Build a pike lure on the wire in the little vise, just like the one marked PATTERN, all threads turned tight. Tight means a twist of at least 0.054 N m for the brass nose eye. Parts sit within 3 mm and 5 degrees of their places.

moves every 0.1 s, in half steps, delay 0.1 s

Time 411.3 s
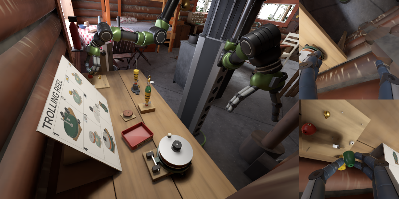C536 R423588436486591460584490447021t500481645i512520647m488516646e519547495 L596571338492596474597501474126t500575645i512426647m488426647e613553430

R619428495499492499500t500505498
R619426495499492499500i500492498
R619426495m500499500
R619428495501492499500
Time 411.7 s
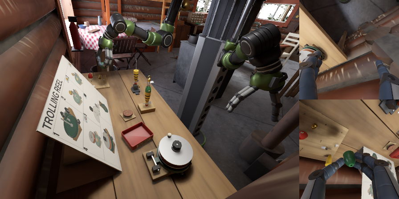C536 R441577435487591460586490450020t500481645i512520647m488515645e528550498 L596571338492596474597501474126t500575645i512426647m488426647e613553430

R617428494501492499500
R617428494500492497500
R616428495499492499500
R616428495499492499500
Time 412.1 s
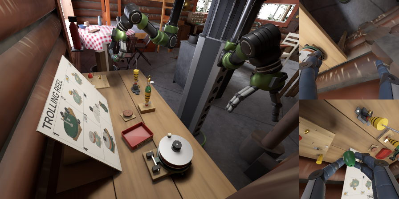C536 R463564434489591459588490454020t500481645i512520647m488515645e538552503 L596571338492596474597501474126t500575645i512426647m488426647e613553430

R613432495
R605452495500494497500
R592474496
R569496499501496499500
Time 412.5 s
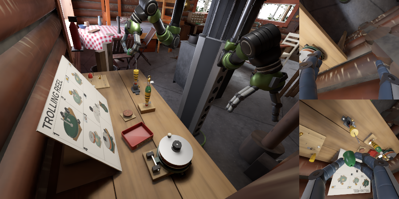C536 R480555433491591459590490457020t500481645i512520647m488515645e542553505 L596571338492596474597501474126t500575645i512426647m488426647e612553430

R547506499
R525508500t500502500i500493498m500501501
hold
Rm500501500
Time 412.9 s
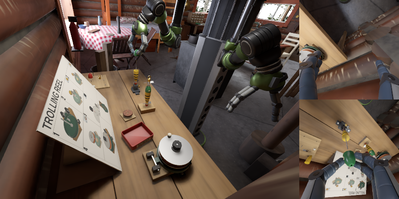C536 R486556433491591459590490458020t500481645i512520647m488516646e545553508 L596571338492596474597501474126t500575645i512426647m488426647e612553430

Ri500494498
Ri500495498
hold
hold
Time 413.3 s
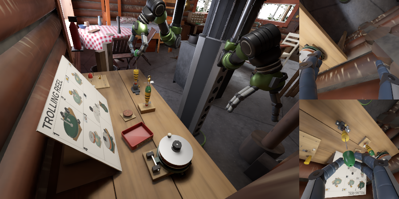C536 R486556433491591459590490458021t500480646i512520647m488516646e545553508 L596571338492596474597501474126t500575645i512426647m488426647e612553430

R500506503500500497500
R500512503499500496500
R499520501500500494500
R499522501500500494500
